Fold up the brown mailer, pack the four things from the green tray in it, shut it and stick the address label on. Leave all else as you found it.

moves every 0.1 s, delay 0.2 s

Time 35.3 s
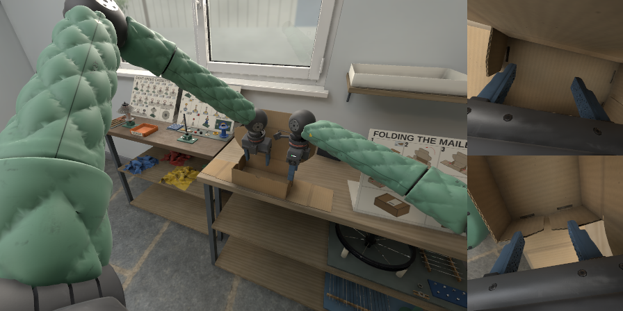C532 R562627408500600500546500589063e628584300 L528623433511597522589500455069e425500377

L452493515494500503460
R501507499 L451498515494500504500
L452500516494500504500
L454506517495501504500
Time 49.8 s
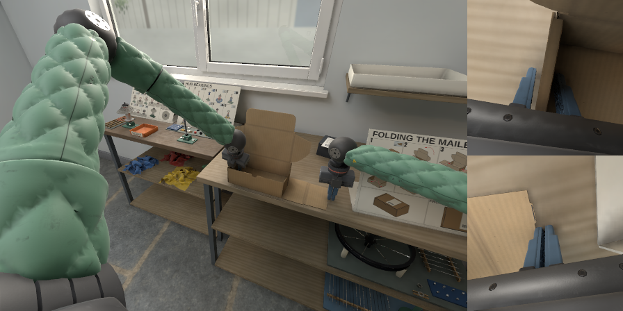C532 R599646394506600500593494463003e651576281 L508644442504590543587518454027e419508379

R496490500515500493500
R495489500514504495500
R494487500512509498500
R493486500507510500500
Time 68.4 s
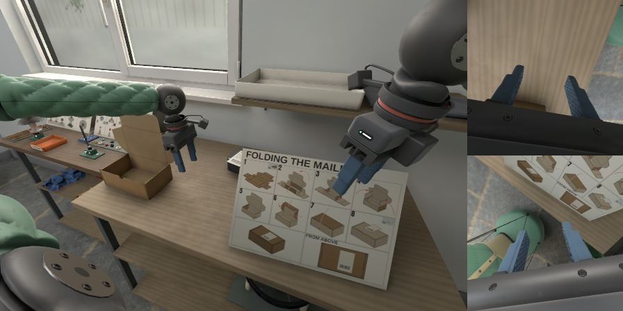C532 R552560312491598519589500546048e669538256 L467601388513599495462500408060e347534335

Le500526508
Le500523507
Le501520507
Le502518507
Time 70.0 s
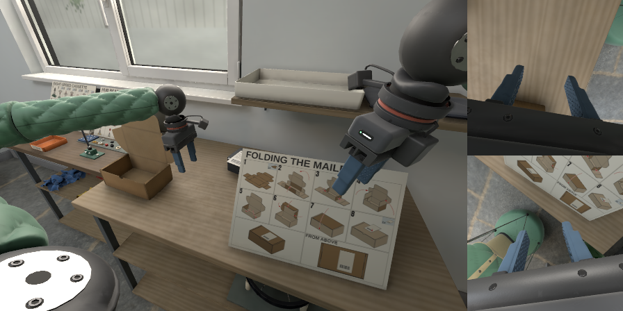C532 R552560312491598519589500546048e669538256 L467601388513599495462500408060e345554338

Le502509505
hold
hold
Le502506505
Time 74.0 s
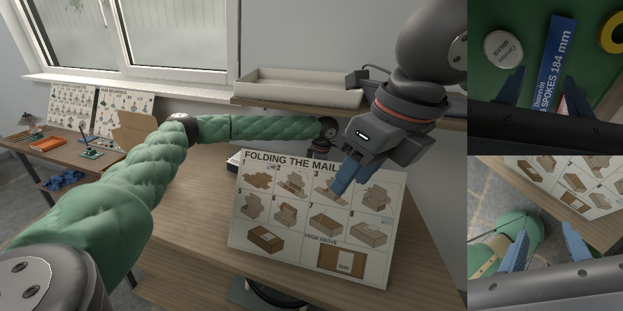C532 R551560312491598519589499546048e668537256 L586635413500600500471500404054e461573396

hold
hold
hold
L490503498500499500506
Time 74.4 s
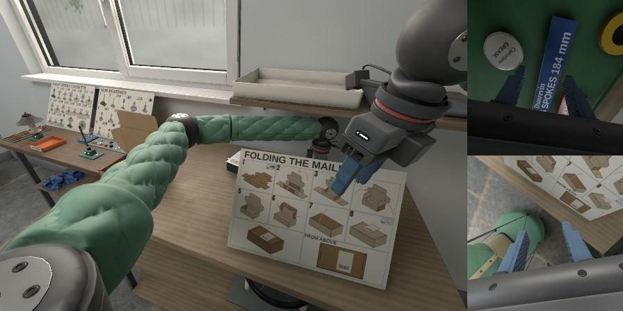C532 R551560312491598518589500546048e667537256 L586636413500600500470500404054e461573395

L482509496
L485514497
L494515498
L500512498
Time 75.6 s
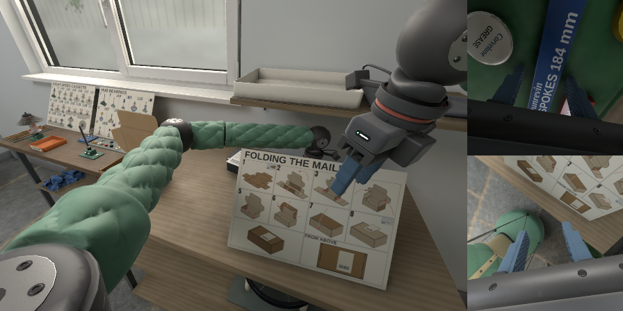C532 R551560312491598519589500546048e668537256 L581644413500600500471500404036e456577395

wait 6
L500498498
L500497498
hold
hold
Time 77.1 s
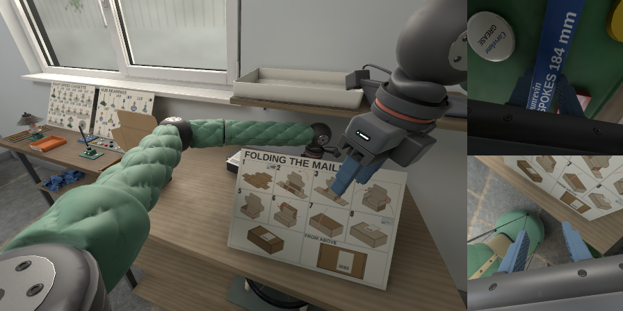C532 R551560312491598519589500546048e667537256 L579638412501600500471501404033e450575395

L448489487502500491500e436503489
L448492489502500493500e441501487
L447492490501501494500e442498484
L447492491501501496500
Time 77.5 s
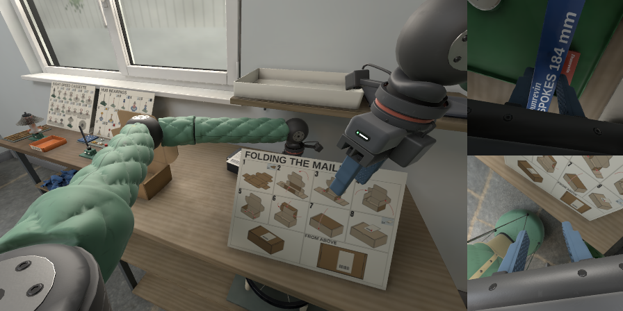C532 R551560312491598519589499546048e668538256 L559633407516599504472508404033e422574391

L448490492501501498500
L449492493
L448492495500502501500
L447492496500502503500
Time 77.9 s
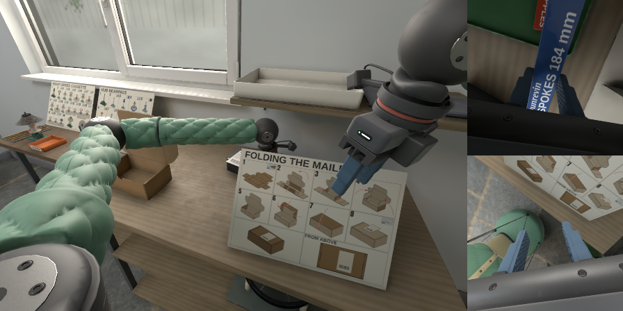C532 R551560312491598519589500546048e668538256 L539630405521598505471512405033e403572385

L447490496500502505500
L444489497499502506500
L442489497499503507500
L442488496499502507500
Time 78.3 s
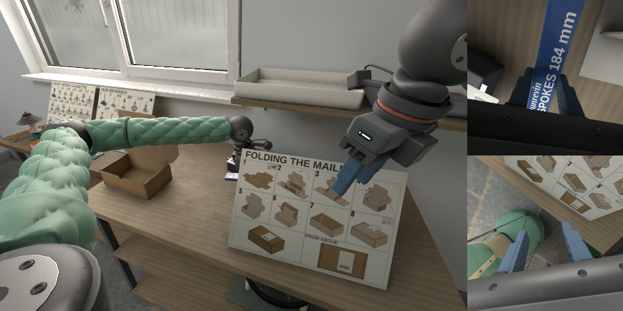C532 R552560312491598519589500546048e669538256 L514627403517598505468510406033e379569372

L444488496500502507500
L443487495500502506500
L443487494499502506500
L444486494500502505500
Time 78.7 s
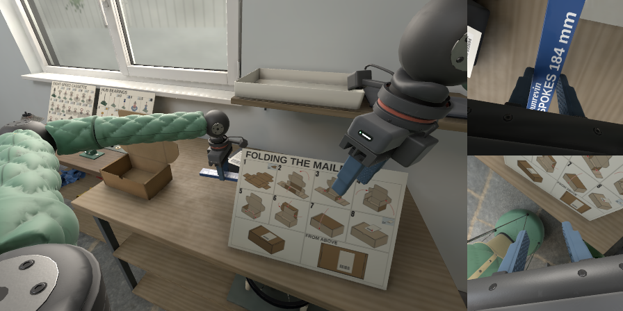C532 R552560312491598519589500546048e669538256 L493623403509600504464507407033e367566363

L445487496
L444488498500501502500
L444489500e473495465
L444490504499501501500e475497464
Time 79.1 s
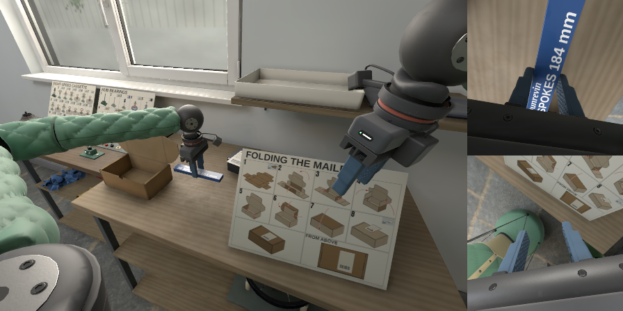C532 R552560312491598519589500546048e669538256 L466618401503600504461505408033e348561343

L446492507e480499468
R501499499 L445494510
L446495512500500501500
L446496513499500501500
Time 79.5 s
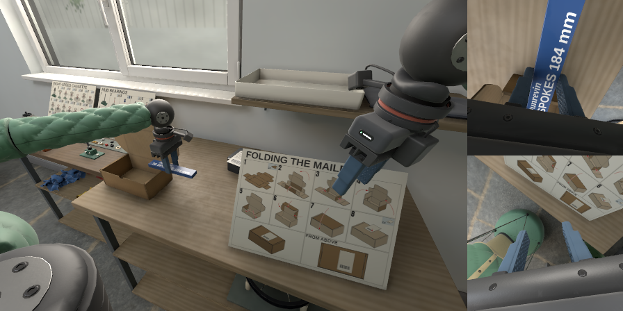C532 R552560312491598519589500546048e670538256 L442615404502600503460503408033e338560326

L446497514
L446500515500500501500e492499482
L449505514500501501500e494500486
L453515514499501501500e497502493
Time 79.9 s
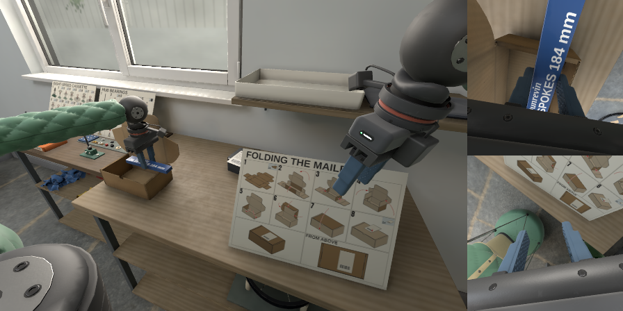C532 R552560312491598519589500546048e670538256 L418615411501600501460502408033e332558315

L461524512
L477531507
L493532501
L501532499
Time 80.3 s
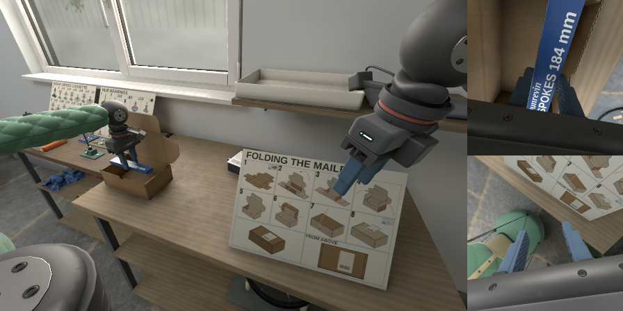C532 R553561312491598519589500546048e670539256 L400624417501600500459500409033e331558311

L501531499
L500526499
L500519499e503504508
L501512498
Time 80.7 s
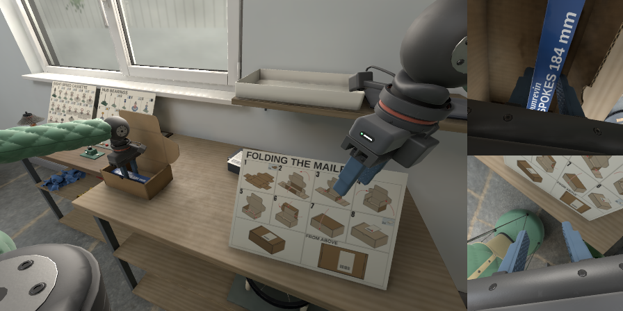C532 R553561312491598519589500546048e670539256 L399638417500600500459500409033e332557313

L501508498500500500510
hold
L500499499
hold
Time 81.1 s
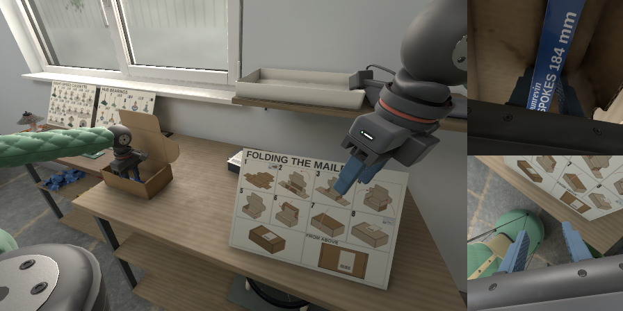C532 R553560312491598519589500546048e670538256 L399644417500600500459500409033e332558314

hold
hold
L500485499
L500471499
L500465498
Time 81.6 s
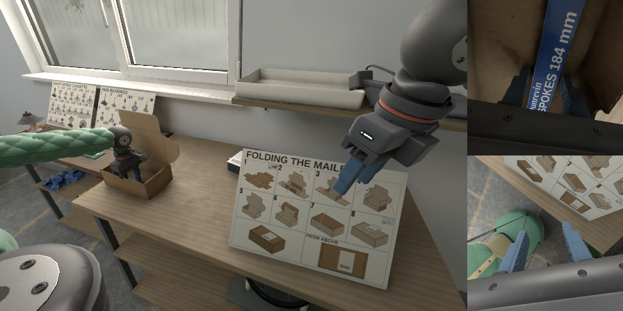C532 R553560312491598518589500546048e670538256 L399644417500600500459500409043e332558313

L501465498
L501465499e500504501
L503466498
L518471493
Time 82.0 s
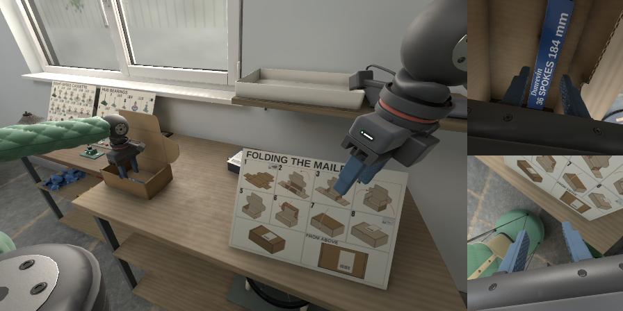C532 R553560312491598519589500546048e670538256 L399629417500600500459500409043e331558311

L535476486500499499500
L547485482
L550494481e507504519
L550500482500500499500e509506522
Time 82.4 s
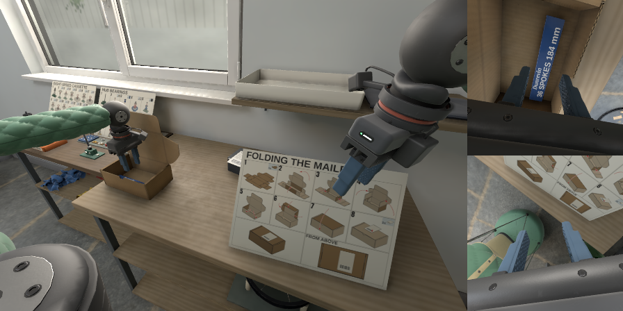C532 R553560312491598518589500546048e670539256 L409619413501600500460501408043e332558314

L551502483500499498522
L552503483
L553504483
L552505486500500499500
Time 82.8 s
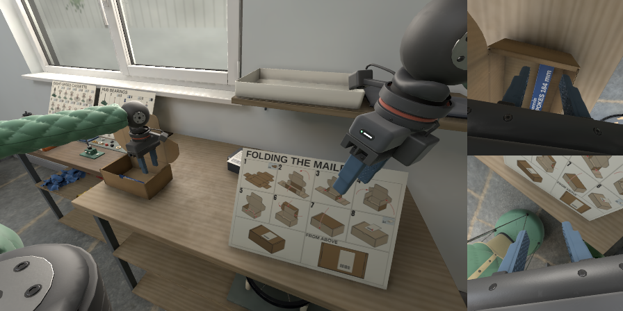C532 R552560312491598518589500546048e670538256 L431619406502600501461502408043e336559323

L553505487500499498500
L552505490
L554505492500499498500
L554505496
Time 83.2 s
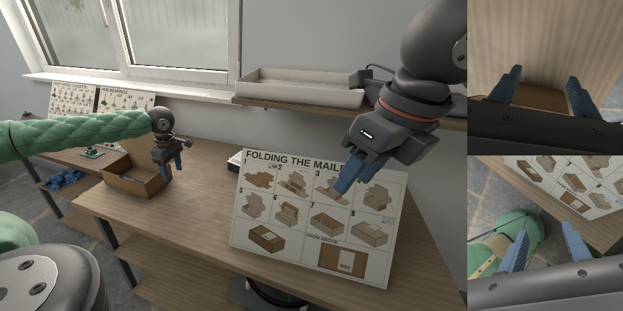C532 R552560312491598518589500546048e670538256 L453622400504600501462502408065e344560337

L554505499500499498500
L553505502499499498500e538508544
L554506504499499498500e540507543
L554506505499499498500e542506541
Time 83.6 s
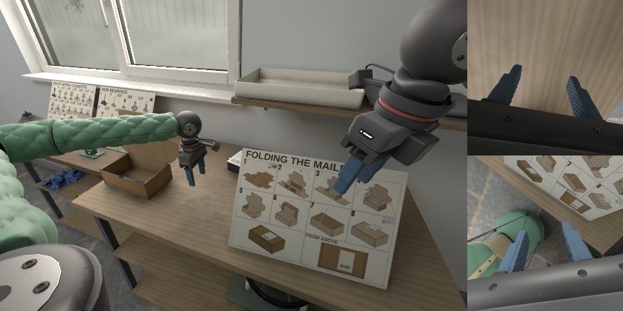C532 R552560312491598518589500546048e669538256 L476625399506600500463502407065e358564354

L554507505499498498500
L553506504500498498500
L554508503500499497500
L554507502499499496500
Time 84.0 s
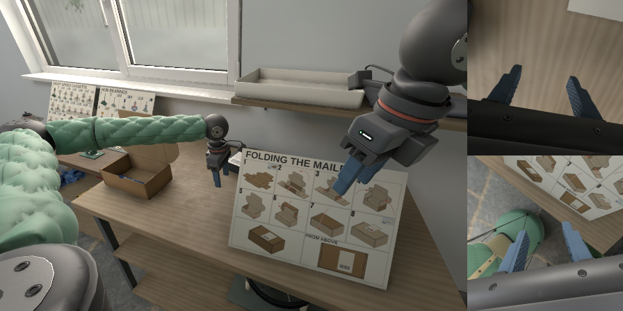C532 R552560312491598518589500546048e669538256 L499629401508600498465501406065e376567370

L555506500499498496500e545507528
L554505499499498497500
L554504498499498497500
L553503499499498497500
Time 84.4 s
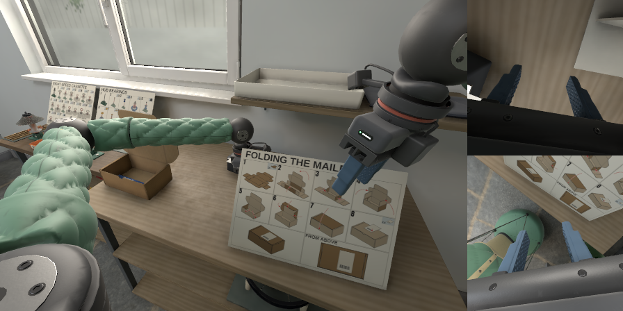C532 R552560312491598518589500546048e669538256 L523632402513599497467501406065e394570381

L555500499499499496500
L555498500499499497500e549507518
L554497500499498497500e550506516
L547499500e544507512
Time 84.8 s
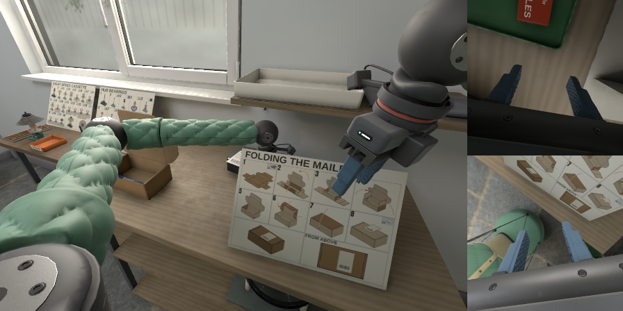C532 R552560312491598518589500546048e668538256 L546634402517598495469500405065e414573389

L539502500500499498500e538508509
L523501500e523506505
Le510505502
L500497499
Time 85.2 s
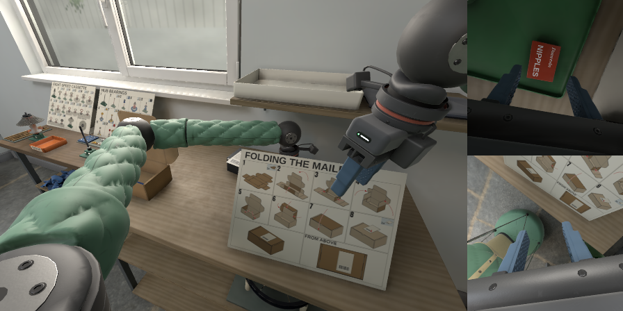C532 R551561312491598518589500546048e668538256 L564635402520598494471500404065e428575393

hold
L500500499500500500494
L501510498500499500500
L501520498
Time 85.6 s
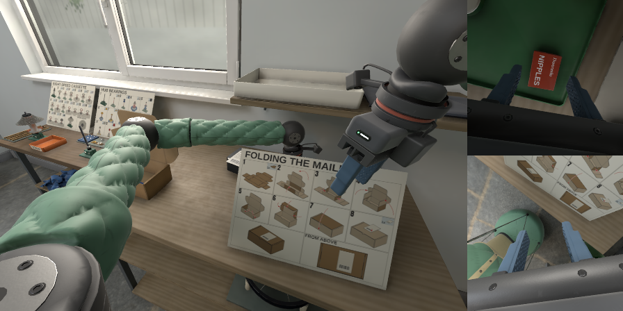C532 R551560312491598519589499546048e668537256 L565635402520598494471500404065e428575393

L500520498500499500500
L500514499
L500506499
hold
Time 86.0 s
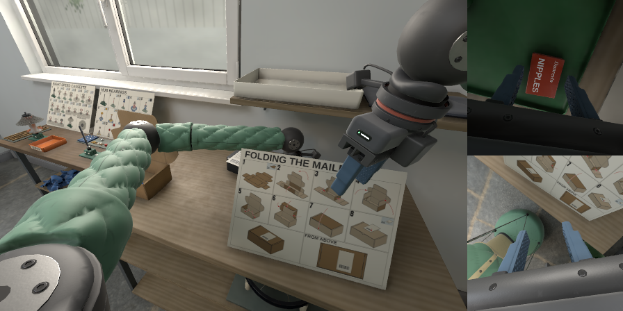C532 R551560312491598518589500546048e668537256 L565642402520598494473500404059e428579392

hold
L500498499500500500474
hold
hold
hold
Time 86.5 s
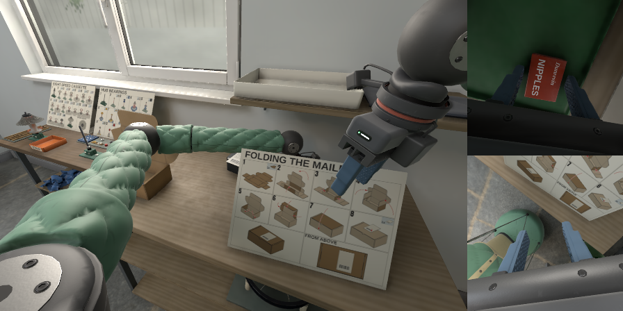C532 R551560312491598519589500546048e668537256 L565644402520598494473500404059e429579392

hold
hold
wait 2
L500487498e503496501
L497477498500499500500e499491501
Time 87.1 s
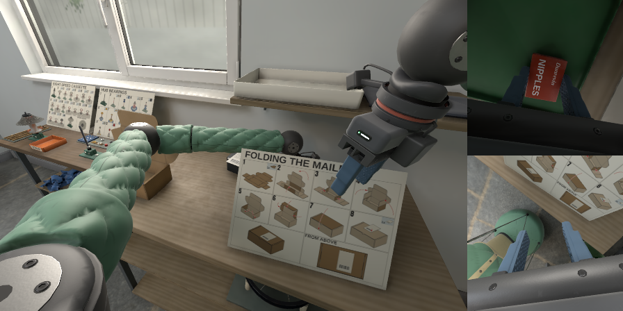C532 R551560312491598519589500546048e668537256 L565644402520598494473500404044e428579392

L480475499500495500500e483491497
L461482499500491500500e466494492
L450487501500489500500e457495488
L447492501500488500500e454496485
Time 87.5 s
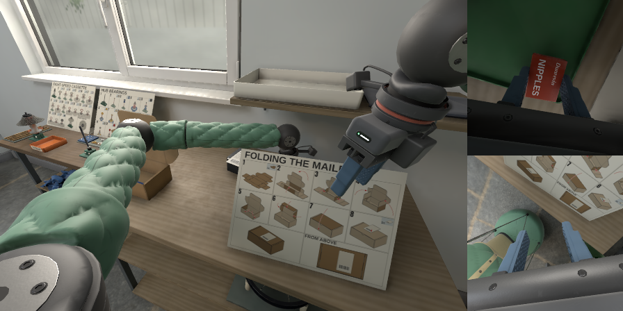C532 R551561312491598519589500546048e668538256 L556636402521598496480500402044e419575391

L448493502499488501500e457495484
L449493503499488501500e458496482
L447491504500487501500e455493479
L448490503500488501500
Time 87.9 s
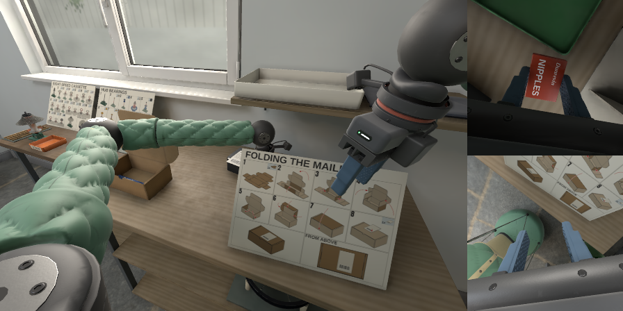C532 R552560312491598519589500546048e669538256 L534633404521598499498500400044e398572383

L447488503500489501500
L446488502500489500500
L448487499500489500500
L448487496500489501500
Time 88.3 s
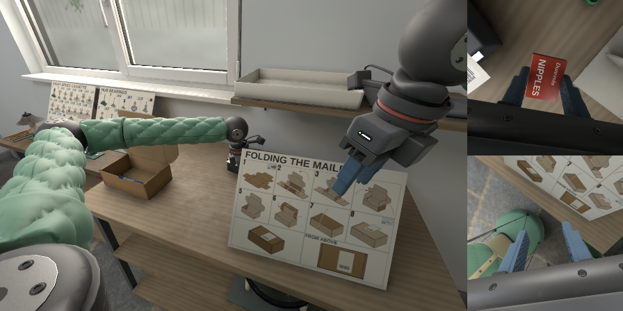C532 R552560312491598519589500546048e669538256 L512629406520598503515500401044e378568372

L450486494500490501500
L448486492500490500500
L449486492500490500500
L448486492500489500500
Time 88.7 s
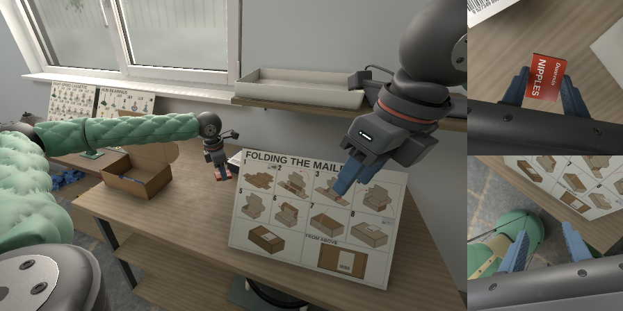C532 R552560312491598519589500546048e669538256 L489624404520598506531500405044e360565356

L449486494500489500500
L447487496500489500500
L447488499500489500500e474495462
L447490503500488500500e478499464
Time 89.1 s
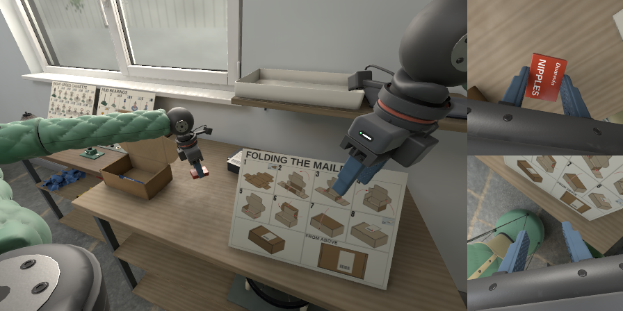C532 R552560312491598519589500546048e669538256 L467618402519598510546500411044e345560338

L448491508500488500500e482497467
L449492511500488500500e485496471
L450493515500487501500
L450494519500486501500
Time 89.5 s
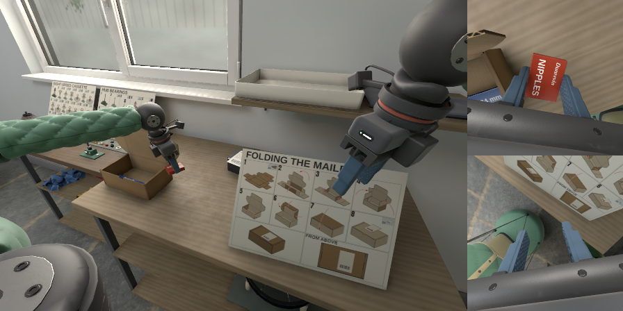C532 R552560312491598519589500546048e670538256 L444615406517598513561500421044e335559321

L451496521500486500500
L451497523500486500500e494500487
L453498525501487500500e497502493
L453500527501486501500e499502498
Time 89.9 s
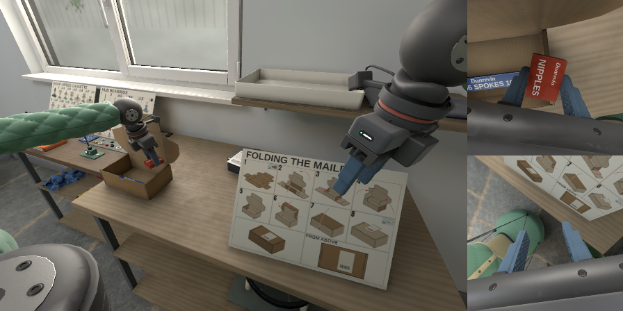C532 R552560312491598519589500546048e670538256 L423614416514598515576499435044e331557313

L455503527500486501500
L456507527500487500500
L461516525501488500500
L468524521501490501500
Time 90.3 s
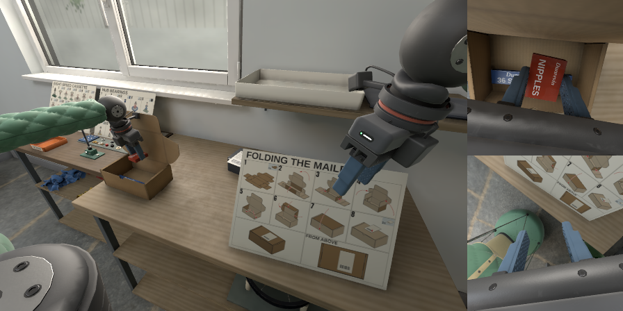C532 R553560312491598519589500546048e670539256 L404616428511598517587499451044e331557311

L482530512501494501500
L494533504e504503510
L500533499e504504510
L501530498e504503510
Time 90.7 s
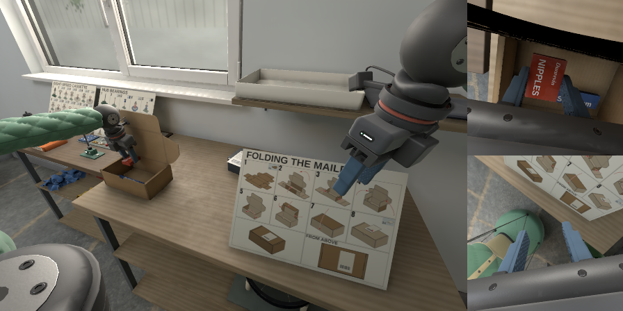C532 R553560312491598519589500546048e670538256 L395629434508598519592500460044e332557313

L501525498e504502510
L501521498
L500513499
L500508499500500500510
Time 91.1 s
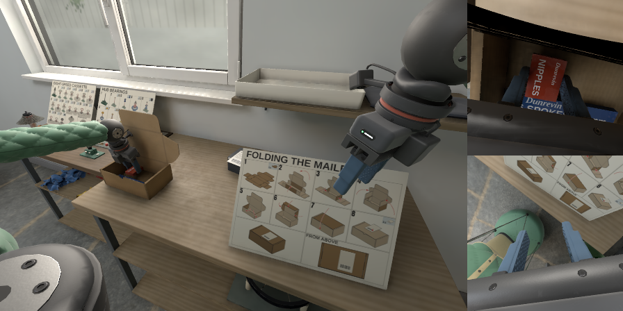C532 R553560312491598519589500546048e670538256 L395641434508598519592500460044e332557314

hold
L501499499
hold
hold
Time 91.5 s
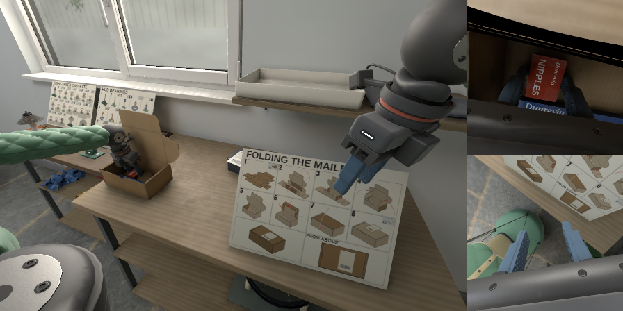C532 R553560312491598519589500546048e670538256 L395644434508598519592500460054e333557315

hold
L501488495500507501500
L503480491499516502500
L506484487499527504500
L508493484498537505492e501502503
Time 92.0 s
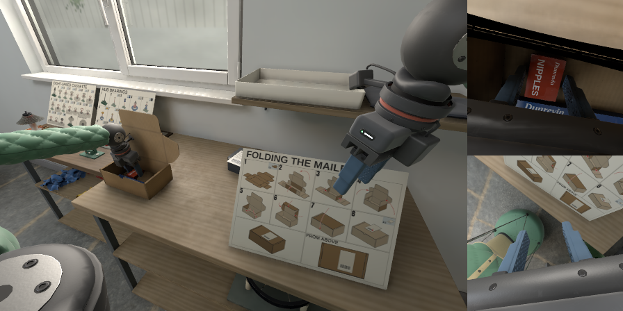C532 R553560312491598518589500546048e670538255 L395641433509598518588501453054e332557314

L508498482498541506500e502502505
L507498482498541506500e502501505
L507498481497542506500e503500507
L508498481497542505500e503500507
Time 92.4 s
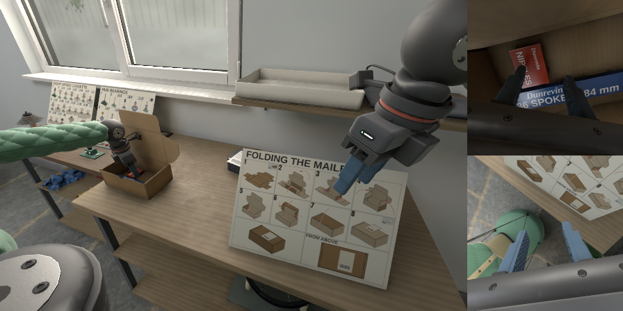C532 R553560312491598518589500546048e670538256 L398639427509599511552505415046e332557313

L508498482498541505500e503501507
L506499483498540506500
L505503485498536505500
L505508487498528504500
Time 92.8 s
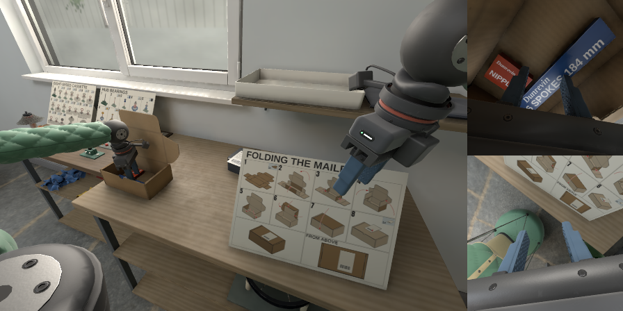C532 R553560312491598519589500546048e670538256 L401639419505600503492503400046e332557313

L503510493499515502500
L501511497500505501481
L500506499
L500501498
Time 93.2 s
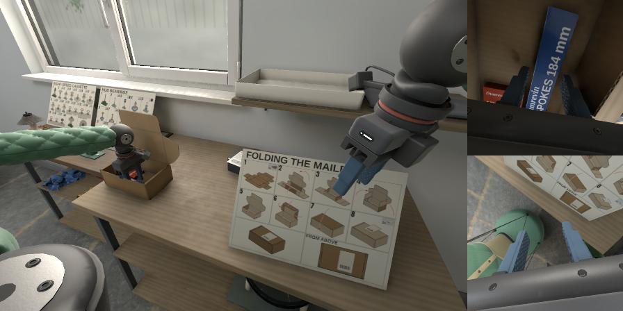C532 R553560312491598518589500546048e670538256 L402643416500600500459500409046e333556315

hold
L500499498
L502498498
L503498497500500500490
L505498497
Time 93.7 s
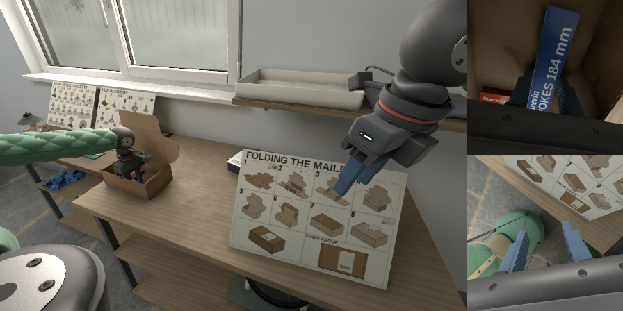C532 R553560312491598519589500546048e670538256 L402645416500600500459500409034e333556315

L505499497500500500510
hold
hold
hold
